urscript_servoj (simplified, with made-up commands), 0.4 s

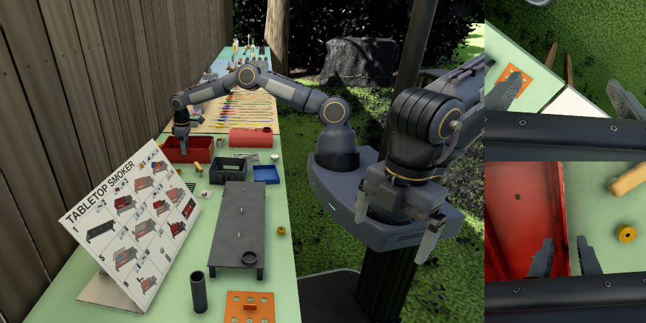R joints 30 63 2 38 -20 70 -8, 590 -514 68, 0 0 -100, 27 96 0, 30. L joints -2 -14 -23 114 -25 73 6, 273 389 299, 0 0 -100, -34 94 0, 110. Torso joints 575. Base. Camera 618 729 675, -20 -85 -48, -97 23 -1
right: servoj([0.5239, 1.0953, 0.0327, 0.6679, -0.3527, 1.2210, -0.1378])
right: rq_move(186)
left: servoj([-0.0392, -0.2382, -0.3960, 1.9873, -0.4388, 1.2719, 0.0985])
left: rq_move(0)
set_torso([0.575])
set_base([0.000, 0.000, 0.0000])

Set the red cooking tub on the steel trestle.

right: servoj([0.5337, 1.1333, 0.0290, 0.6644, -0.3527, 1.1843, -0.1373])
set_base([0.000, 0.000, 0.0004])
